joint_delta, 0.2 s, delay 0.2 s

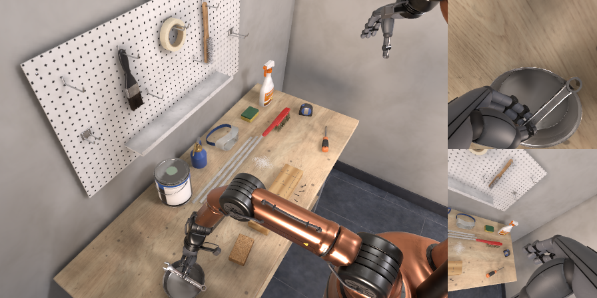R joints -54 37 -6 28 -37 100 31, 426 56 798, 0 0 -100, 100 0 0, 81, tips 13 -10 103, 18 89 104, 3 90 105, -11 90 102. L joints 44 64 -13 79 -64 31 -14, 265 604 72, -72 50 -48, -54 2 84, 0, tips 13 -35 104, 20 -49 105, 5 -47 105, -8 -34 53. Torso joints 395. Camera -223 548 1190, 68 -12 -72, -19 -98 -1

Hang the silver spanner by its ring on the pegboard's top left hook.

R500498500503500499501500 L495493498510498498505499t502484493i498509497m499509496r500500497
